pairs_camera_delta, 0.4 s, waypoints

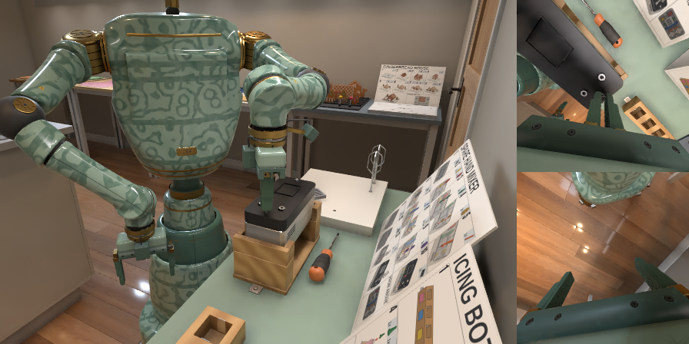R -283 262 844, 0 92 39, 96 -11 27, 110. L 15 59 640, -1 92 39, 12 38 -92, 8. Base. Camera 1283, 0 -92 -38

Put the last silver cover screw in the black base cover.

R: position x=+0 y=+0 z=+0 | L: position x=+0 y=+2 z=+1 grip=-2 | base forward=+0 left=+0 turn_left=+0.0
